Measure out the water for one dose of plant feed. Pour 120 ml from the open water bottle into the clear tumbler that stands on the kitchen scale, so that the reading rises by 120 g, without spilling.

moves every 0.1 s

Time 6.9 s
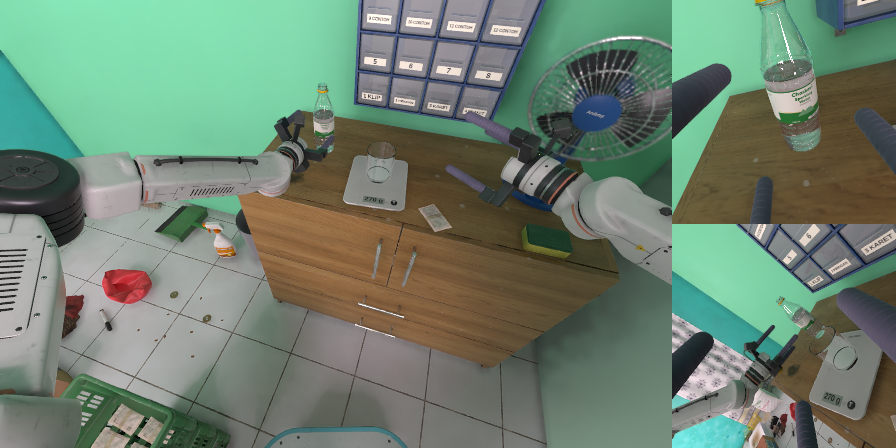C549 R566585378442503582582506557116e652580241 L482621440529517594595500470116e399568316

L507507525
L508507530
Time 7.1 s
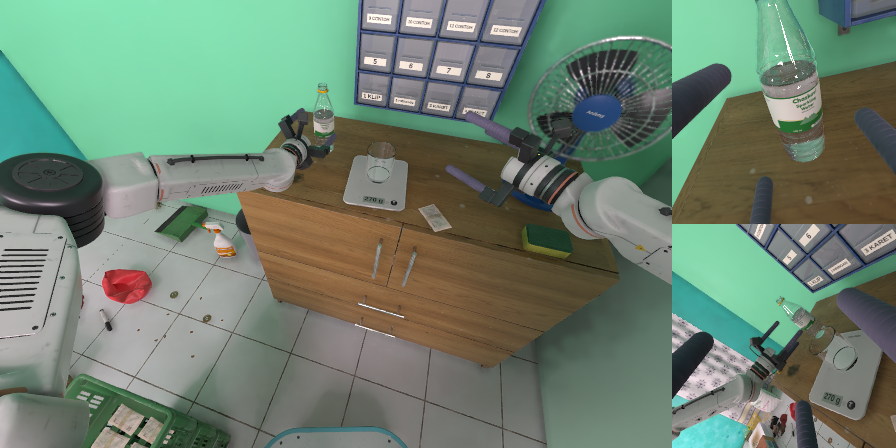C549 R566585378442503582582506557116e652580241 L484623447529517594595500470116e404571318

L508508532
L509507533
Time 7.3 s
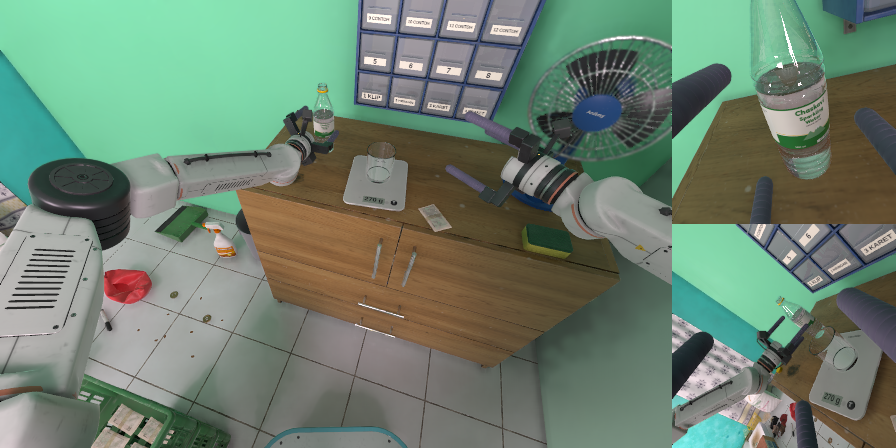C549 R566585378442503582582506557116e652580241 L486625454529517594595500470116e410575321

L509506533
L507504526
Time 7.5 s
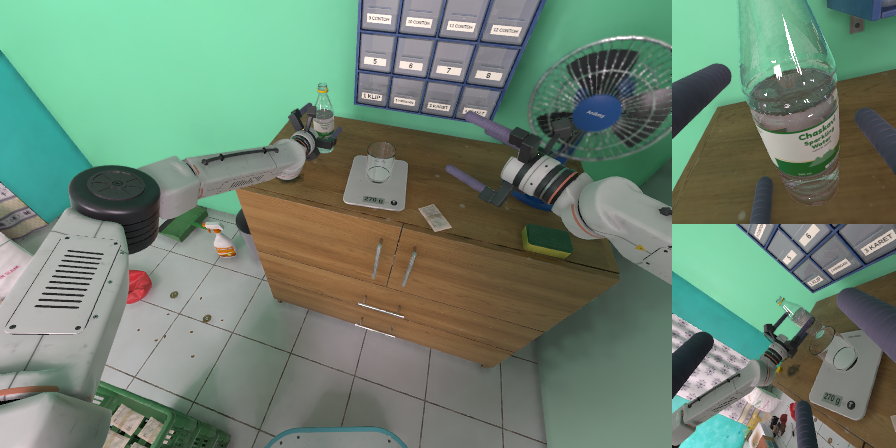C549 R565585378442503582582506557116e652579241 L488626462529517594595501470116e418580323

L505503518500500500472
L503503509
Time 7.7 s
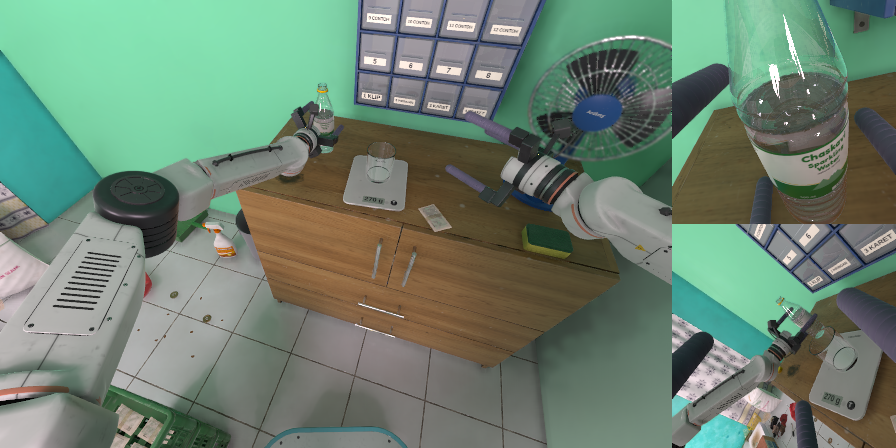C549 R565585378442503582582506557116e651580241 L489627465530517594595500470116e424583323

L502506502
L501504498
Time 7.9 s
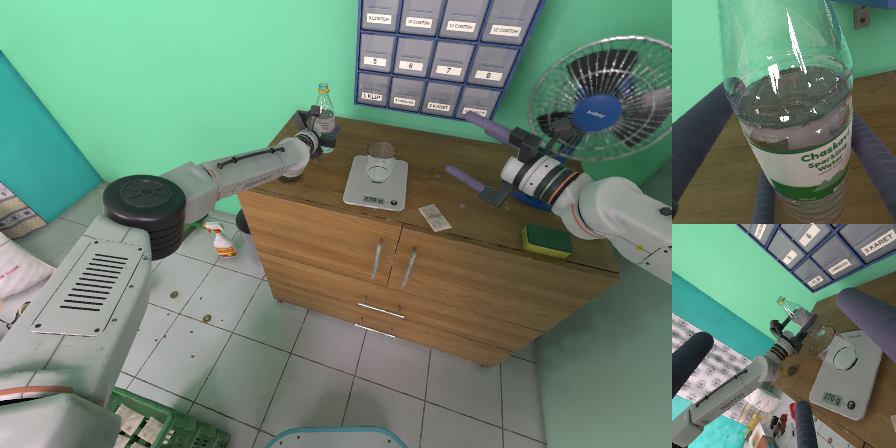C549 R565585378442503582582506558116e652580241 L489629466530517594595500470089e426585324

L500501498
hold
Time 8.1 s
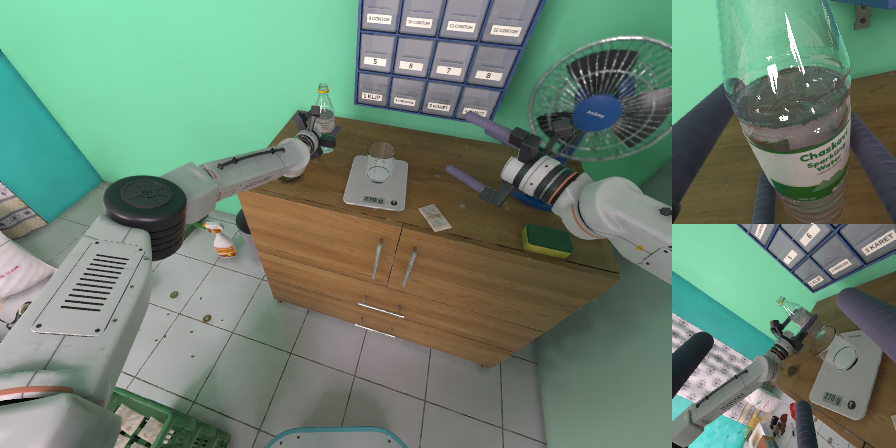C549 R565585378442503582582506558116e652580241 L489629466529517594595500470089e426586324

hold
R500498497
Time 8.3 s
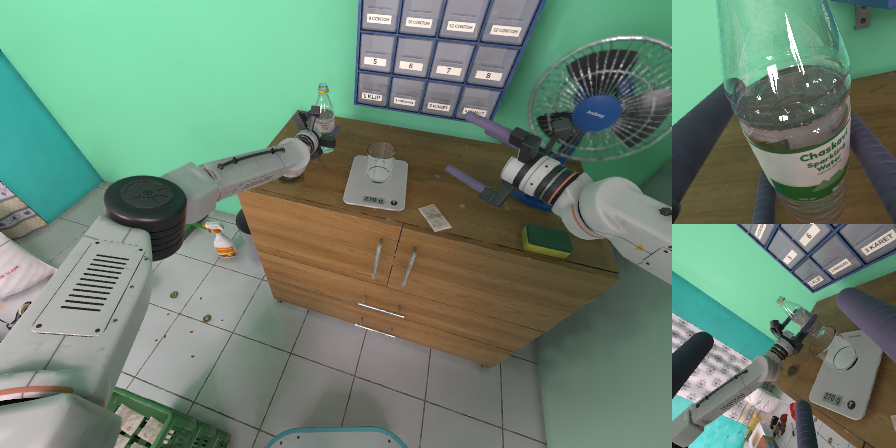C549 R565585378442503582582506558116e652580241 L489629466529517594595500470088e426586324

hold
hold
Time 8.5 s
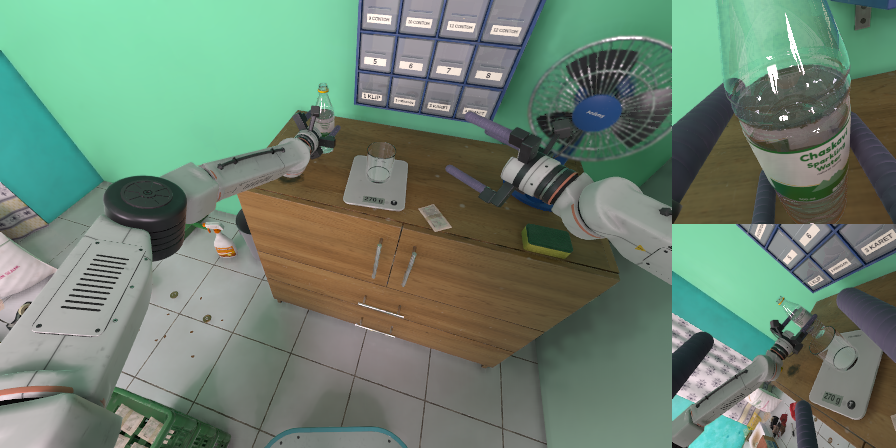C549 R565585378442503582582506558116e652580241 L489629466529517594595500470088e426586324

L500499498
L500497498
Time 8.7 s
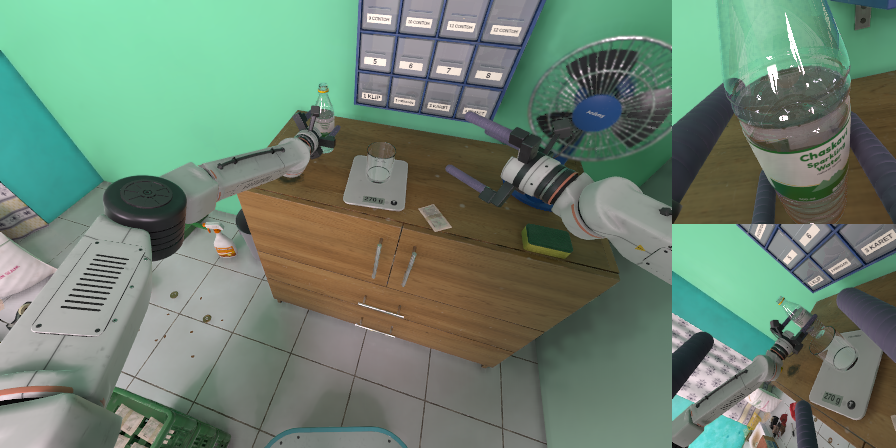C549 R565585378442503582582506558116e652580241 L489629466529517594595500470088e426586324

L501493497
L501489496
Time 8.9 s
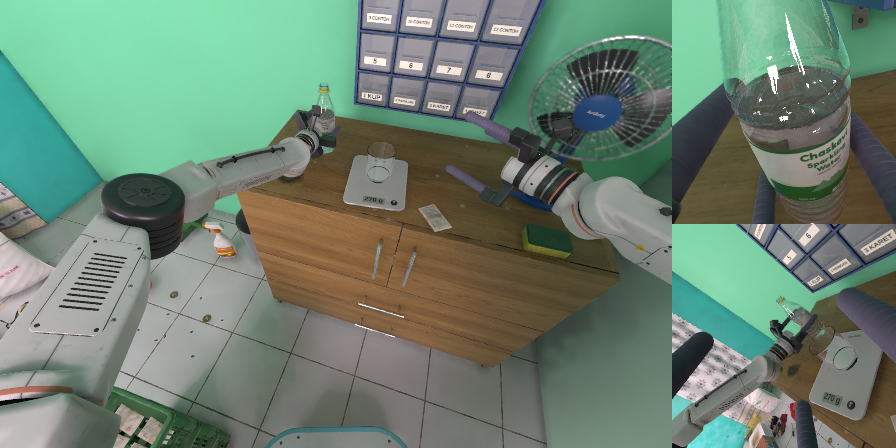C549 R565585378442503582582506558116e652579241 L490628465530518594595501470088e425585323

L499484495501499501500
L499484493501499503500
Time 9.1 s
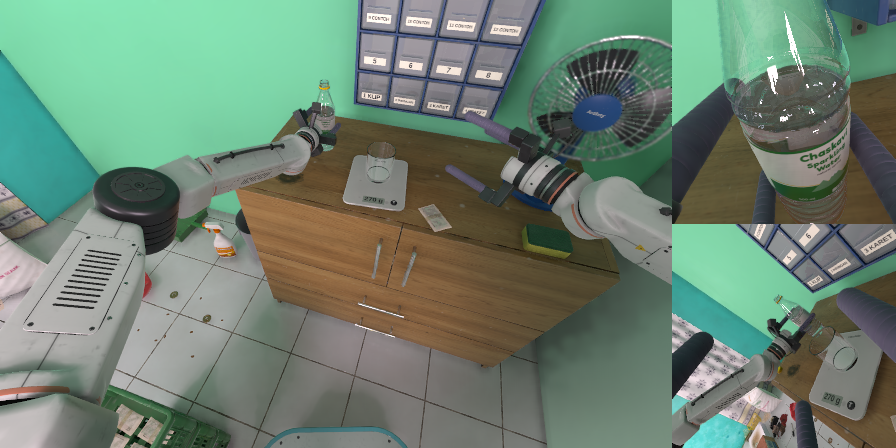C549 R565585378442503582582506558116e651579241 L490626464529517594595502470088e424582323

L501484490502500506500
L502486488503500510500
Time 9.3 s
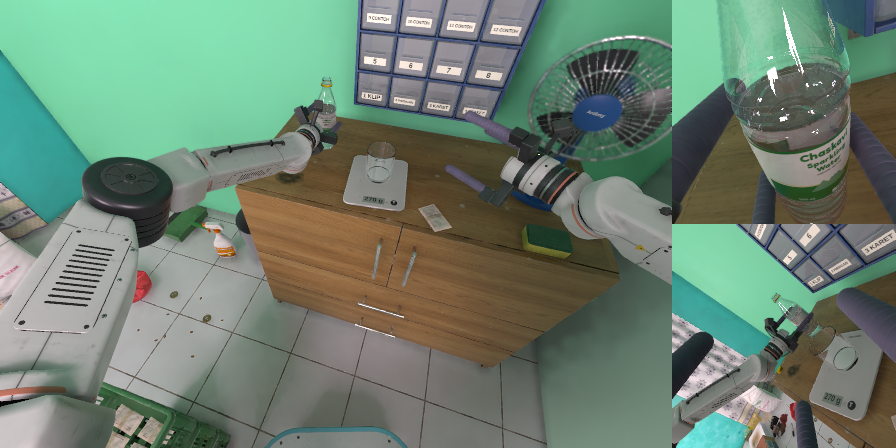C549 R565585378442503582582506558116e652579241 L490622462528517594595508470088e423577324

L502488487505500514500
L502490485505500516500
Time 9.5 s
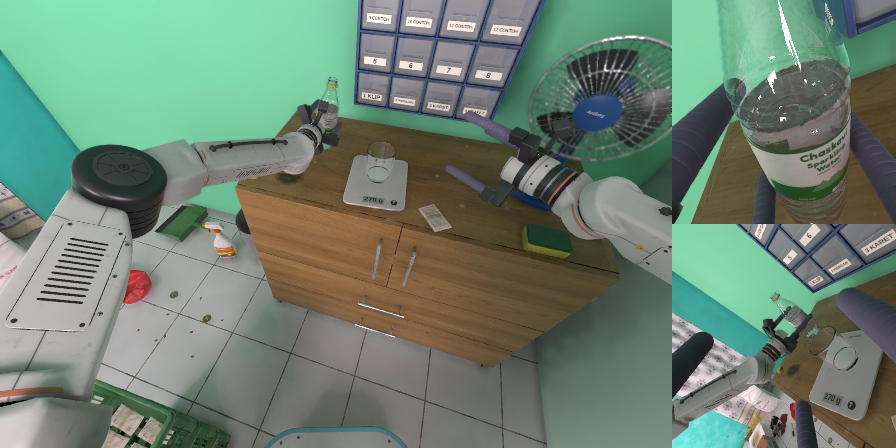C549 R565585378442503582582506558116e652579241 L491620459526517595593521471088e423572323

L503492484505500517500
L503492483505500517500
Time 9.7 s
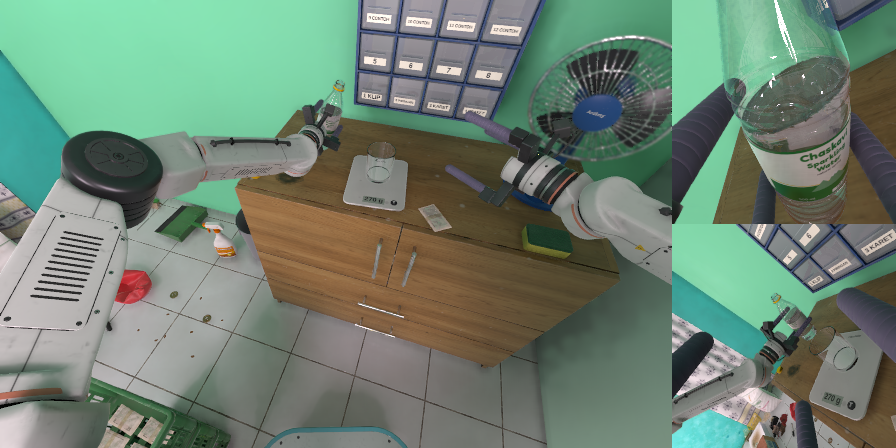C549 R565585378442503582582506558116e652580241 L492619456524516596590534472088e423567323

L503494482505500517500
L503495481505500517500
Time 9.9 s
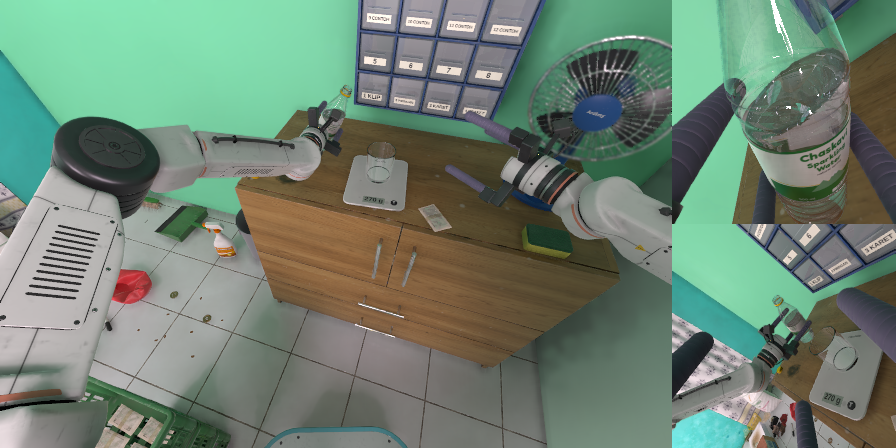C549 R565585378442503582582506558116e652580241 L493618452522516596584547474088e424562323

L504496481505500517500
L504496481506500516500
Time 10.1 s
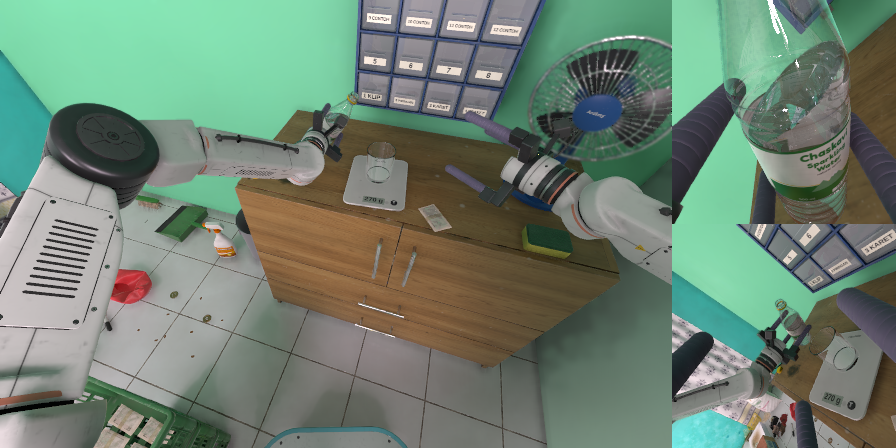C549 R565585378442503582582506558116e652580241 L493618448520514597577558476088e426557322

L504496481506500516500e516483498
L503497482505500517500
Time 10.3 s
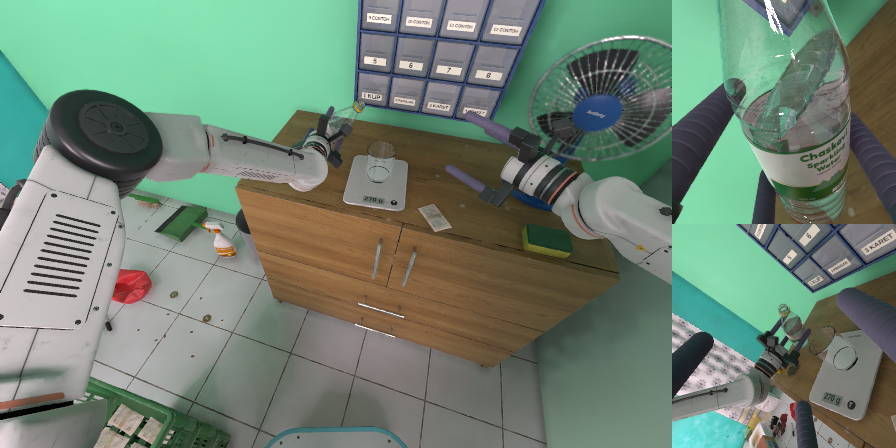C549 R565585378442503582582506558116e652579241 L494617444518512598569569478088e428553322

L504498482505500517500
L503499483505499517500
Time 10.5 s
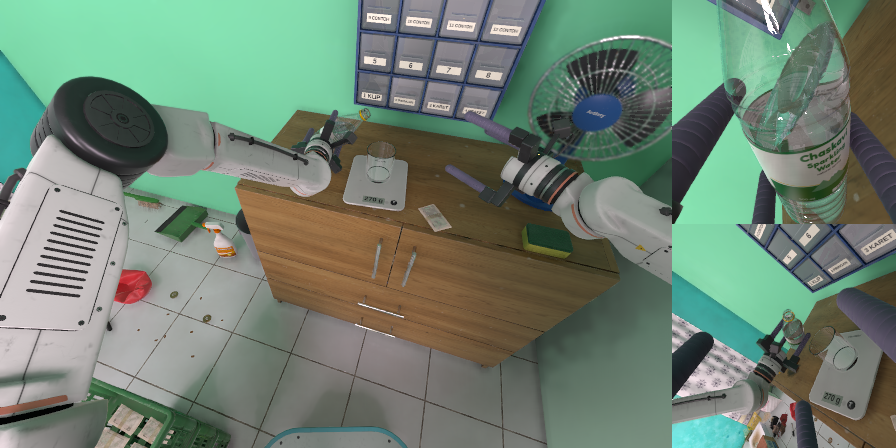C549 R565585378442503582582506558116e651579241 L495617441517511598562576480088e432549321

L503500485505499516500
L503500487505500515500
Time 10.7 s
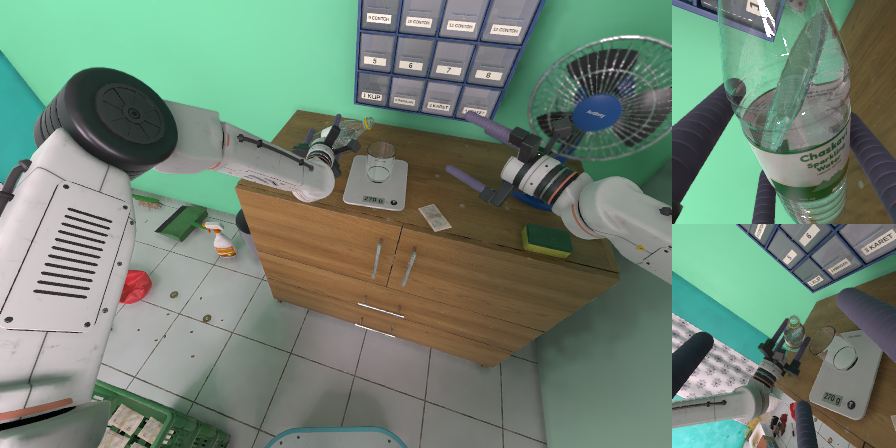C549 R565585378442503582582506558116e651579241 L496618437515509598549586484088e436546320

L502501488504500513500
L501500492503500510500
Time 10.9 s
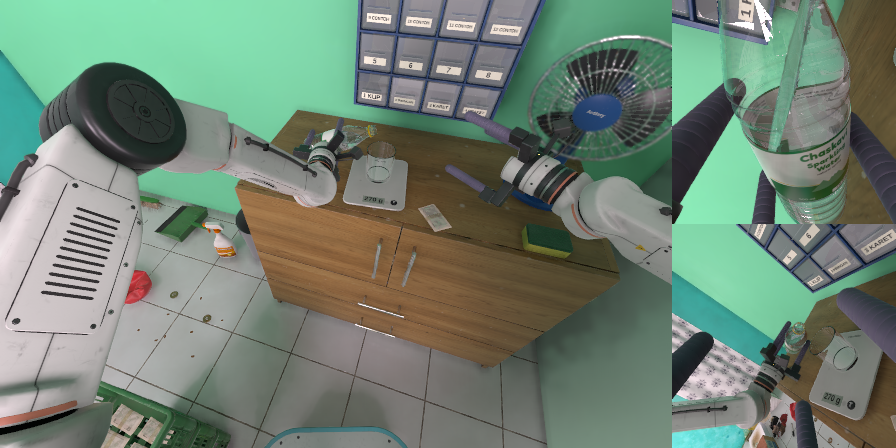C549 R565585378442503582582506558116e651579241 L496618435514508599541590487088e439544320

L501500494502500507500
L500500496502500504500
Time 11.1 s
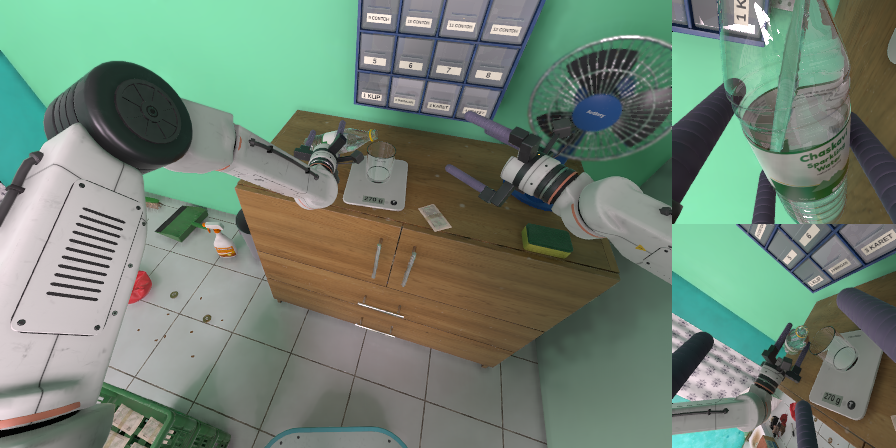C549 R565585378442503582582506558116e651579241 L497619434514507599536592488088e441544319

hold
hold
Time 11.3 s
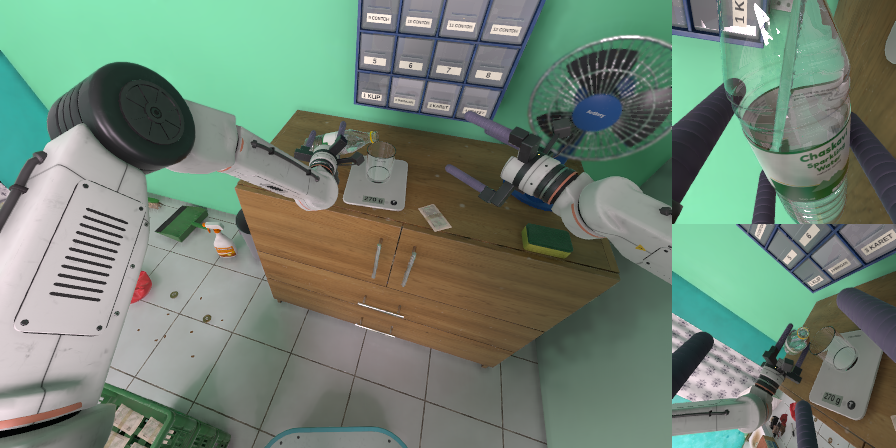C549 R565585378442503582582506558116e651579241 L497619434514507599536593489088e442544320

hold
L498496499501500504500
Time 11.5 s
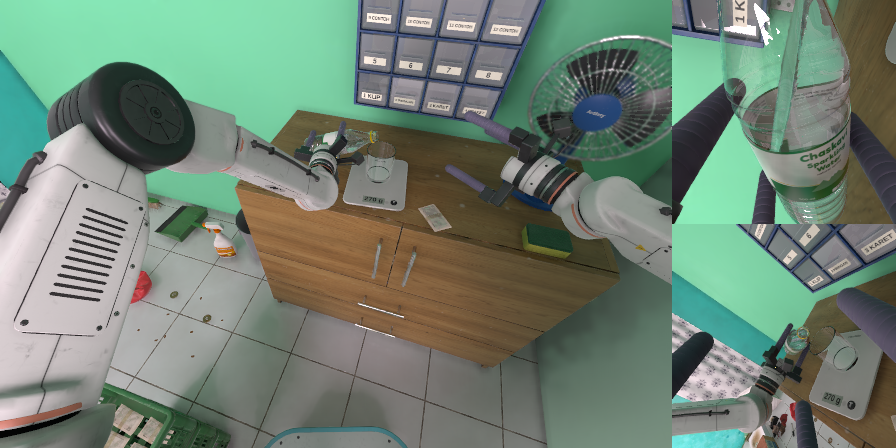C549 R565585378442503582582506558116e651579241 L497619434514507599536593489088e442544319

L497494499503500508500
L497492499503500509500
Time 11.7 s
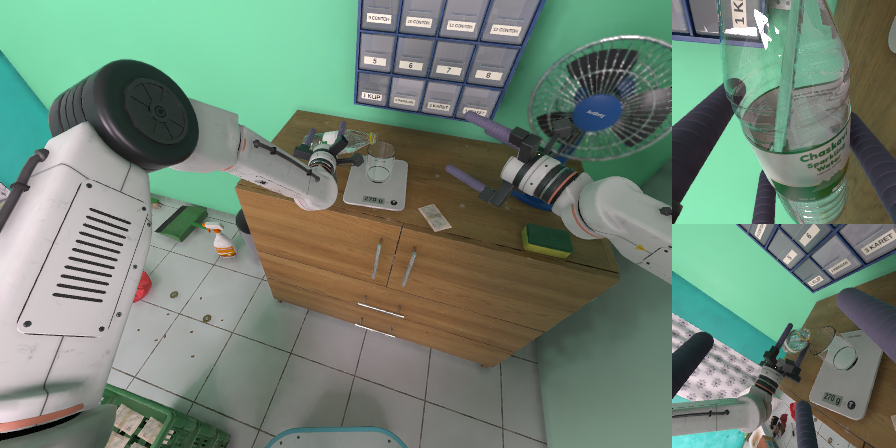C549 R565585378442503582582506558116e651579241 L496618434514505599528595491088e443543319

L498492499503500508500
L498491499503500508500
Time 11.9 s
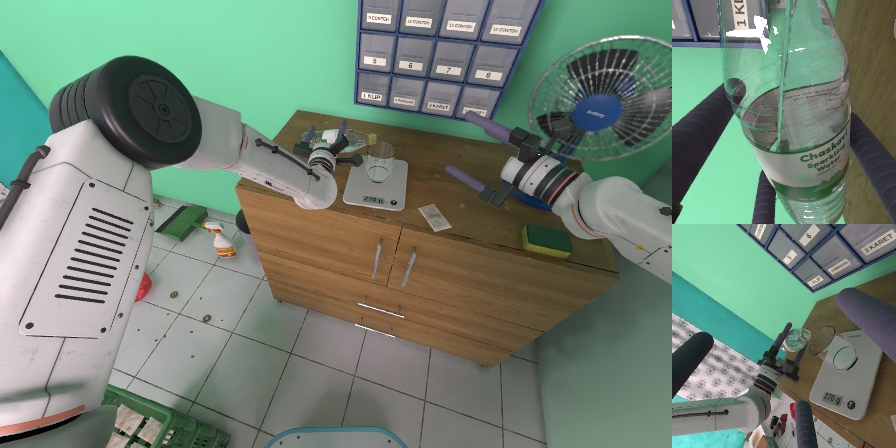C549 R565585378442503582582506558116e651579241 L496617434513504599522597493088e445542319

L499492499502500507500
L499491499502500506500
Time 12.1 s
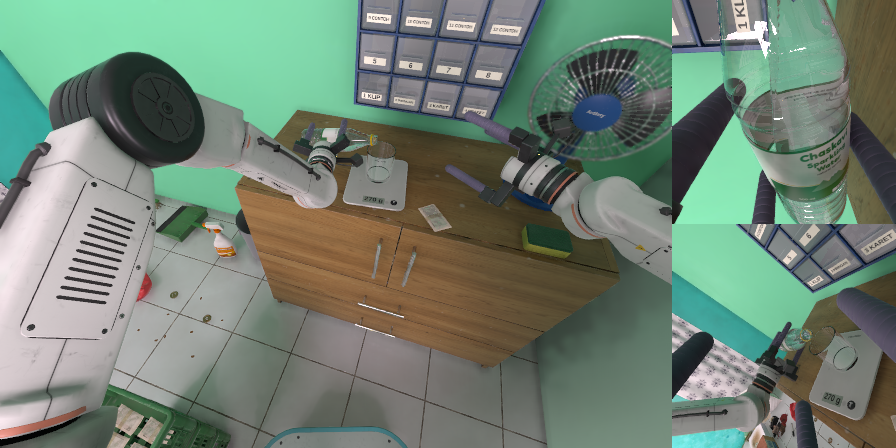C549 R565585378442503582582506558116e651579241 L496615434513503599518598494088e446541318

L499492499502500505500
L499493499501499503500
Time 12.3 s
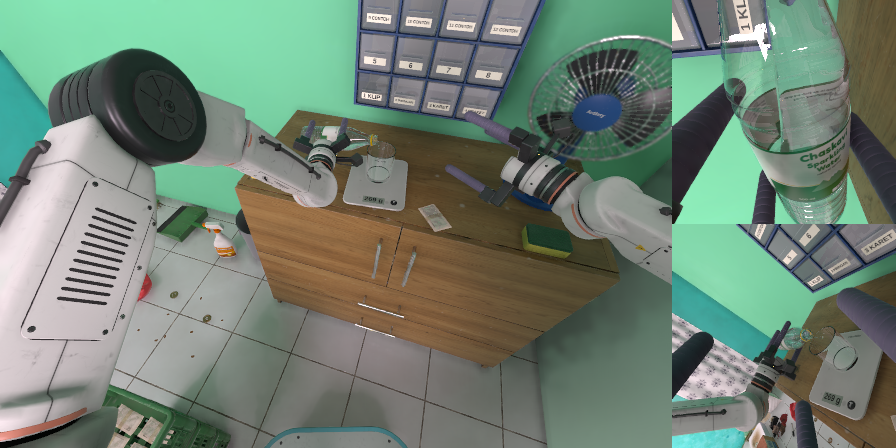C549 R565585378442503582582506558116e651579241 L496614434513502599513599496088e447540317

L499495499501499502500
hold
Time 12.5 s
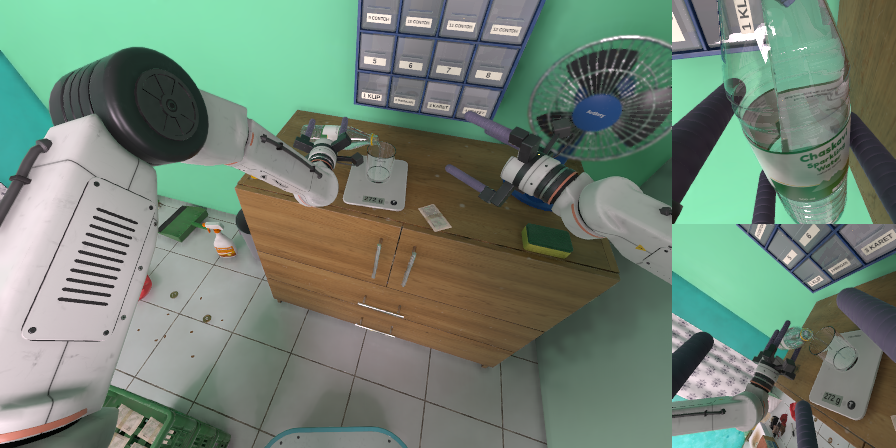C549 R565585378442503582582506558116e651579241 L496613434512502599512599496088e448539317

hold
L499497498500500501500
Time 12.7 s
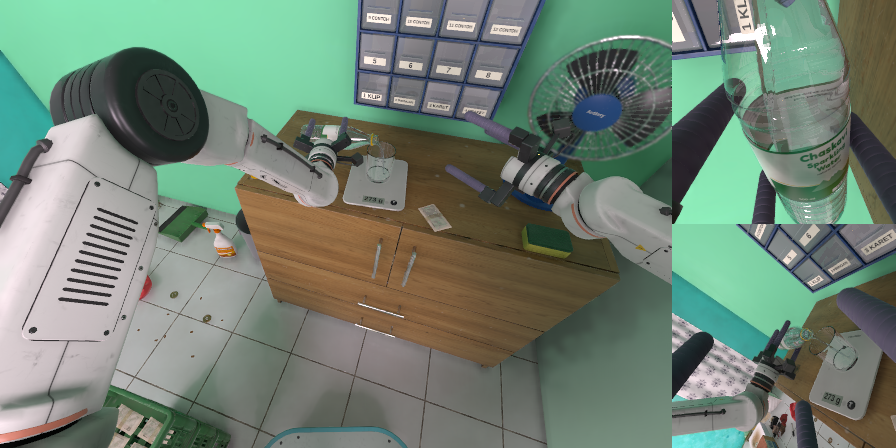C549 R565585378442503582582506558116e651579241 L496613434512502599512599496088e448539317

L499496498
hold
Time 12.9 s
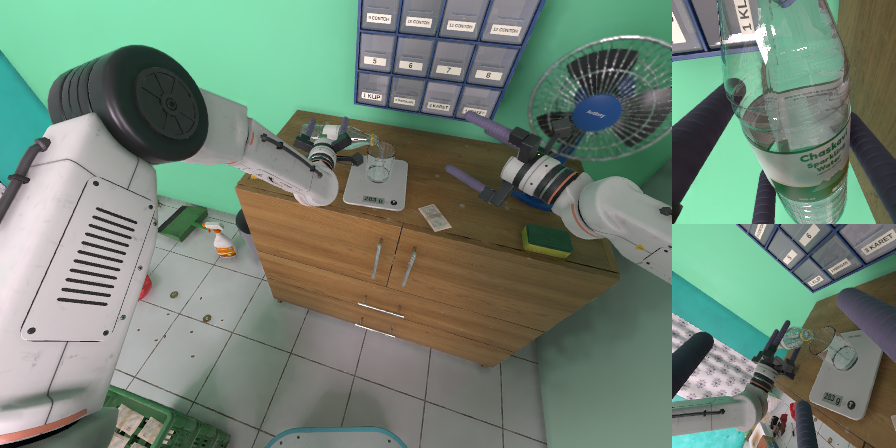C549 R565585378442503582582506558116e651579241 L496613434512502599511599496088e448539317

L499497499
L499496499501500501500
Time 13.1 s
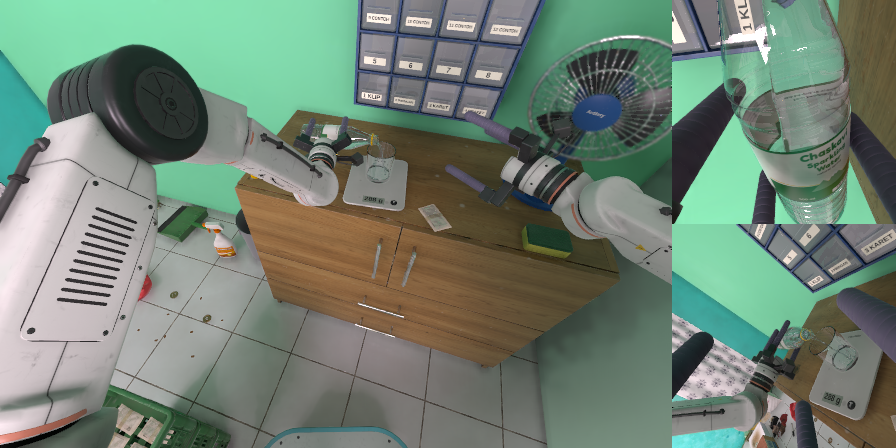C549 R565585378442503582582506558116e651579241 L496613434512502599511599496088e448539317

hold
hold
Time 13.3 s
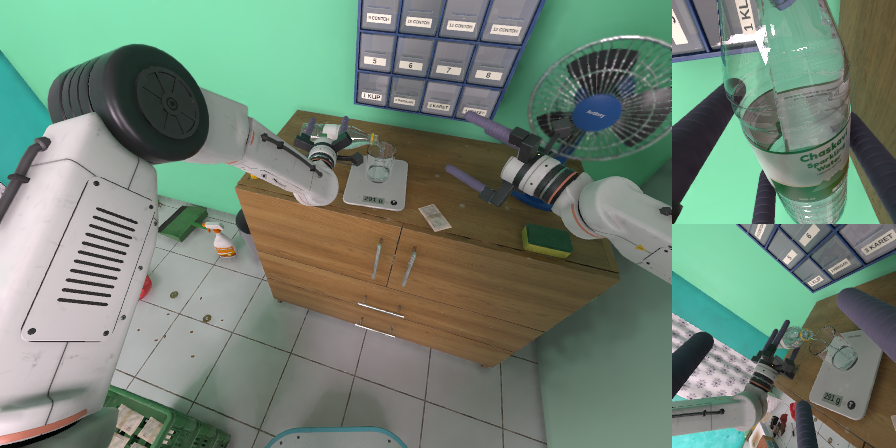C549 R565585378442503582582506558116e651579241 L496612434512502599510599497088e448538317

L499498499
hold
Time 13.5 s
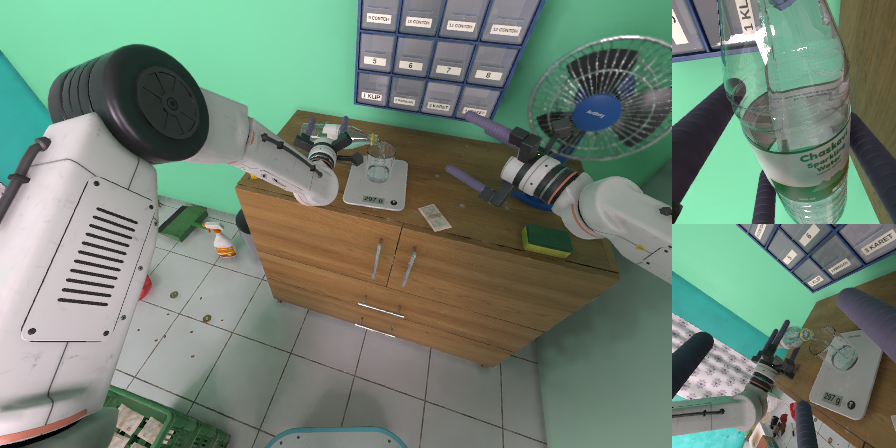C549 R565585378442503582582506558116e651579241 L496612434512502599510599497088e448538317

hold
hold
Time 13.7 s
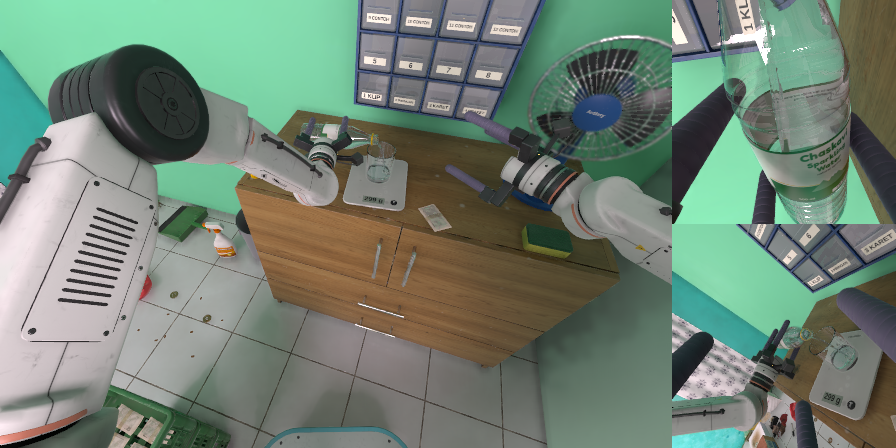C549 R565585378442503582582506558116e651579241 L496612434512502599510599497088e448538317

L499496499500500501500
L499494499500500502500
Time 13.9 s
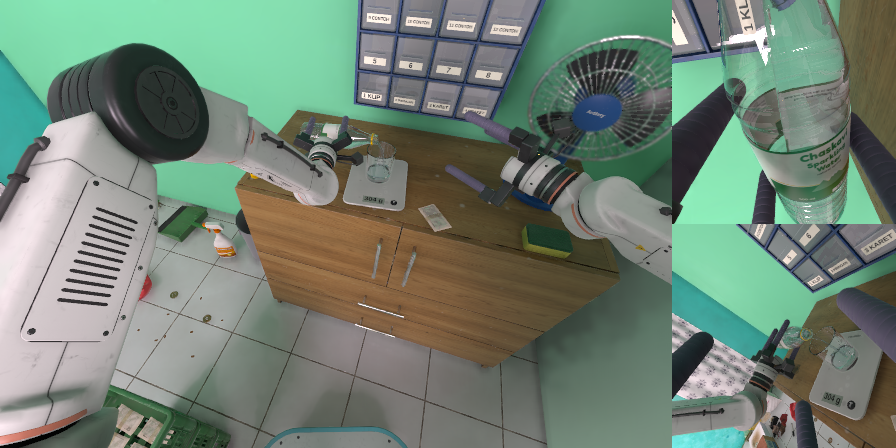C549 R565585378442503582582506558116e651579241 L496612434512502599509600497088e449538317

L499494498501500502500
hold
